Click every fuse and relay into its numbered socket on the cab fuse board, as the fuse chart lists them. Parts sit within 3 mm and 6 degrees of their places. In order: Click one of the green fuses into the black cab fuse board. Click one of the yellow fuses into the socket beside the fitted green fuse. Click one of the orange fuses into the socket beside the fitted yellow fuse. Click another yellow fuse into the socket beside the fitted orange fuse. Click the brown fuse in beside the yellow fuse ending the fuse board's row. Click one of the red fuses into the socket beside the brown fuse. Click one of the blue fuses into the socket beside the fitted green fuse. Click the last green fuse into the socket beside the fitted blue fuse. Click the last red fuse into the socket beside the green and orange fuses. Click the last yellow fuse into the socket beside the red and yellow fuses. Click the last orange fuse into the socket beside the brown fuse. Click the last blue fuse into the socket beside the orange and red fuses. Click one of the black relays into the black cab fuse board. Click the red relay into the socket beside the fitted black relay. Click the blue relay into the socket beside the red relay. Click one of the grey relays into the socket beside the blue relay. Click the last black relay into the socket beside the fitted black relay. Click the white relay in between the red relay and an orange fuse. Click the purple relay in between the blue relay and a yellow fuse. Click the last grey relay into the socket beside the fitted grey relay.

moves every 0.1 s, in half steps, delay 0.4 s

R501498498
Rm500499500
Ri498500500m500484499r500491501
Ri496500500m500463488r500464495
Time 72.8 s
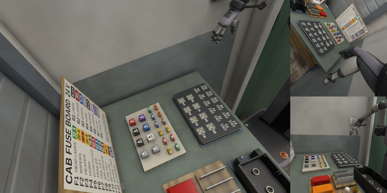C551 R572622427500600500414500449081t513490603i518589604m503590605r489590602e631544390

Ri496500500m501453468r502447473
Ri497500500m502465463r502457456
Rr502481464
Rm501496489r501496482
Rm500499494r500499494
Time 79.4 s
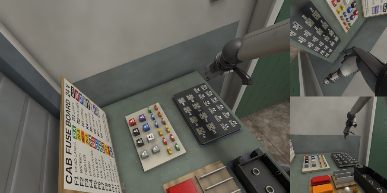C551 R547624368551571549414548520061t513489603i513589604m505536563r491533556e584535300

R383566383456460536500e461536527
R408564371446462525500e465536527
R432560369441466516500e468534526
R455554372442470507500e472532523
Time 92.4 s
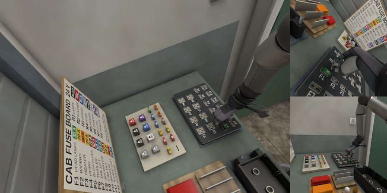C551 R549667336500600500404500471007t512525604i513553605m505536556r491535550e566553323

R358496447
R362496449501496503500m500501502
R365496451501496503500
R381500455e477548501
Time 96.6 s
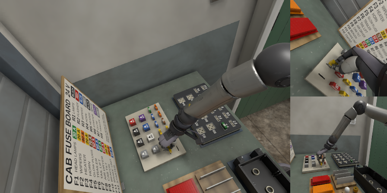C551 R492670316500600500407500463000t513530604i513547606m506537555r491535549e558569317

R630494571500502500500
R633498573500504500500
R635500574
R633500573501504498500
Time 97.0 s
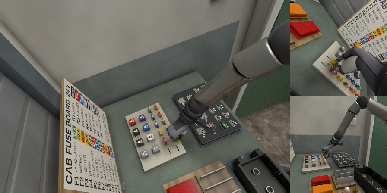C551 R504663323500600499407499464000t513530604i513547606m506537555r491535549e563558321

R631500572501504498500
R627502568
R613510560
R594518550500502500500
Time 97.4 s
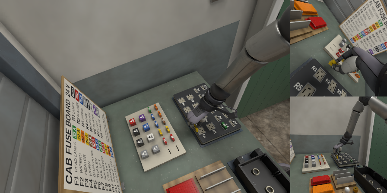C551 R525663335499600500406499466000t513530604i513547606m506537555r491535549e568552326

R564526534
R537528520
R519524508
R508516502
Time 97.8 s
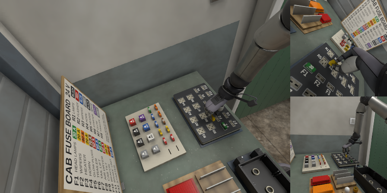C551 R544663346500600500406500467000t513530604i513547606m506537555r491535549e572550333

hold
hold
hold
R501500498
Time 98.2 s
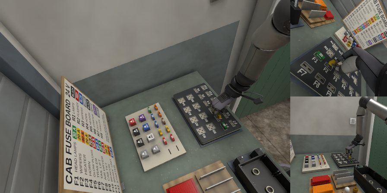C551 R550668350499600500405499468000t513530604i513547606m506537555r491535549e571553338

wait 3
R499502497500502500500
R499504497
R499508497500504500500
R499510497
R499512497
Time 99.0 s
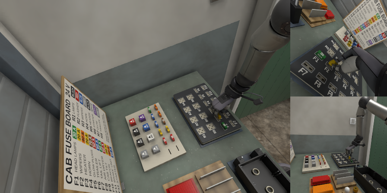C551 R550668350500600500405499468000t513530604i513547606m506537555r491535549e571554339

R499510497
R501508498
hold
hold
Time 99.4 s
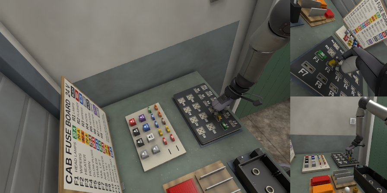C551 R550670350500600500405500469000t513530604i513547606m506537555r491535549e570555339

hold
R502504501t502510497i502490496
R503508499t502517494i503482492
R503512499t503525489i505476487r500501499
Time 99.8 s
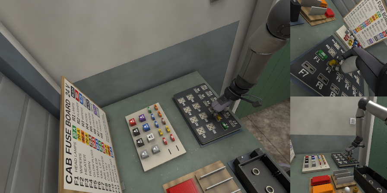C551 R550671349499600500405499469000t513530604i513547606m506537555r491535549e570556340

R503518499i504476487m500501499
R503522499r500501499
R503522499m500501499
R501522498m500500499r500500499
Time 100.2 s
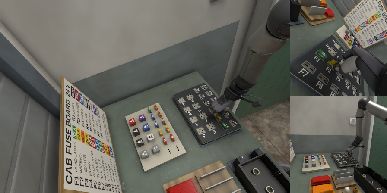C551 R550671350499600500405499469000t513530604i515546606m506537555r491535549e570557340

R500518500
R500506500
R501496498
R501494498
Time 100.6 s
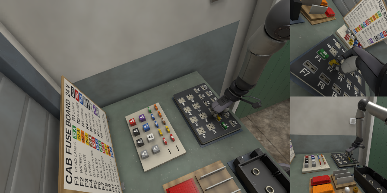C551 R550673350499600500405499470000t512531604i514546605m506538554r491536548e569558341

R501494498
R501494498
hold
hold
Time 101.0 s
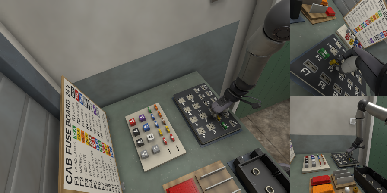C551 R550673350499600500405499469000t512531604i514546605m506538553r491536547e569559341

R501498498t502519492i503482491
Rt501507498i501494498
R501488498t500499500i499501500
R499476497t500498500i499502500
R491466500t500497500i500503500
R480462503t500497500i500504500
